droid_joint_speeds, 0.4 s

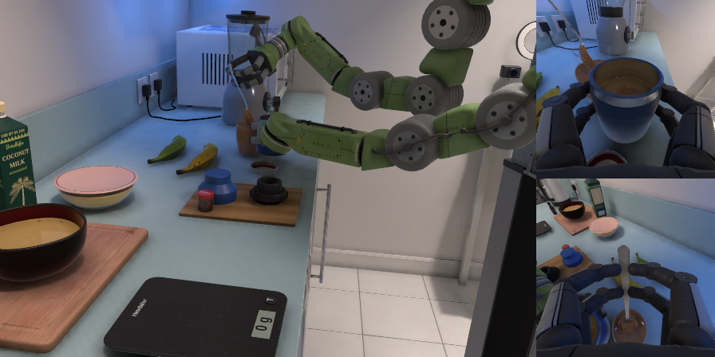R joints 59 8 65 47 107 -126 75, 521 -515 212, 78 39 -49, 42 -90 -4, 7, tips 18 -12 130, 18 11 130, -18 10 131, -18 -10 131. L joints -47 37 14 38 88 -63 28, 422 -456 79, -16 -95 -27, -99 17 0, 76, tips 19 46 146, 18 -46 146, -18 -47 147, -18 48 147. Torso joints 720. Base. Camera 745 842 437, -22 -91 -34, -97 22 4

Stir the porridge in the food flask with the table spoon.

[0.03, -0.11, -0.14, 0.05, -0.09, 0.11, -0.26, 1.00, 0.000, 0.000, 0.000, 0.000, 0.000, 0.000, 0.000, 0.000, 0.000, 0.000, 0.000, 0.000, 0.00, -0.01, 0.01, 0.01, 0.00, 0.00, 0.01, 0.51, 0.000, 0.000, 0.000, 0.000, 0.000, 0.000, 0.000, 0.000, 0.000, 0.000, 0.000, 0.000, 0.000, 0.000, 0.000, 0.000]
